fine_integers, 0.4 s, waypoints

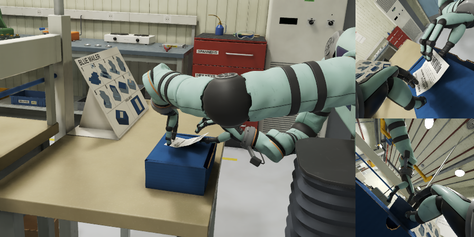R 447 -5 909, 90 2 -43, 43 0 90, 14, tips 13 26 105, 18 54 105, 3 52 105. L 528 20 897, 1 -1 -100, -5 100 -1, 32, tips 13 -17 104, 18 -62 105, 4 -63 106. Base. Camera 311 983 1255, 19 -94 -29, -98 -22 4
44662,-481,90895,15192,15398,9833,1434,1265,2604,10487,1811,5370,10517,341,5225,10539,52764,2025,89692,-730,31332,-103,3221,1303,-1747,10397,1755,-6185,10545,370,-6269,10606,0,0,0

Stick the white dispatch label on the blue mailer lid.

44906,-512,91094,15505,15676,9609,0,1271,3503,10491,1810,4700,10518,342,4442,10539,52259,7531,89170,-729,31363,-90,3130,1316,-1734,10399,1814,-6137,10543,371,-6159,10548,0,-2,-4
